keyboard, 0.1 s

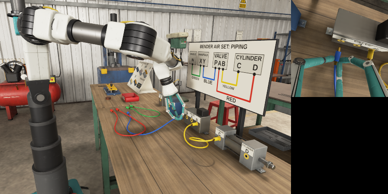R 177 372 925, 33 94 3, 8 0 -100, 6, tips 0 -21 198, 6 1 200, -2 0 198. Camera 419, 0 27 96, 100 0 0

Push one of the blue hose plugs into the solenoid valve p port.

> d4 f1 w2 z12
